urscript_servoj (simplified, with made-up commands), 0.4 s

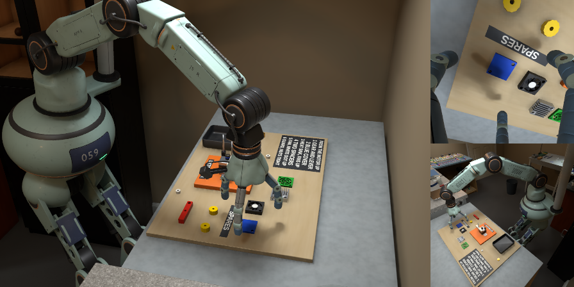R joints 1 51 62 2 59 -113, 622 -6 66, -1 3 -100, -35 94 3, 128, tips 0 -72 147, 63 36 148, -62 36 148. Torso joints 251. Base. Camera 1110 -698 717, -56 67 -49, 78 63 -3
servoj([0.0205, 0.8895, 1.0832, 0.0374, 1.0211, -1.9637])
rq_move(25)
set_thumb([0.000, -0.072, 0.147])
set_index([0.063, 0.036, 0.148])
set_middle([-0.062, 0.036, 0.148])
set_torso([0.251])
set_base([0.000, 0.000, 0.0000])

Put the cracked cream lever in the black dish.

servoj([-0.0445, 0.6909, 1.2979, 0.0161, 1.0018, -1.3902])
rq_move(70)
set_thumb([0.000, -0.062, 0.147])
set_index([0.048, 0.028, 0.147])
set_middle([-0.050, 0.029, 0.147])
